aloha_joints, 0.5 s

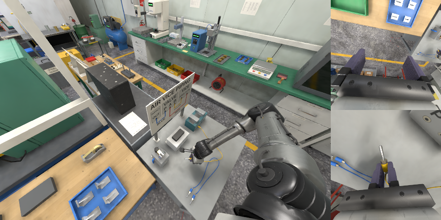R joints 22 75 -83 123 32 -47 24, 234 -348 937, 11 11 -99, 69 -73 0, 13. L joints 100 68 -77 121 105 -107 56, 403 331 1397, 0 0 -100, 0 -100 0, 94. Torso joints 572. Base. Camera 213 -56 1717, 44 -47 -77, -73 -69 0
[1.746, 1.185, -1.340, 2.112, 1.839, -1.869, 0.976, 1.00, 0.392, 1.309, -1.449, 2.151, 0.562, -0.819, 0.424, 0.13, 0.572, 0.000, 0.000, 0.000]

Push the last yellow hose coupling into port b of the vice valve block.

[1.746, 1.184, -1.340, 2.112, 1.839, -1.870, 0.976, 1.00, 0.341, 1.404, -1.384, 2.076, 0.607, -0.714, 0.724, 0.00, 0.572, 0.000, 0.000, 0.000]
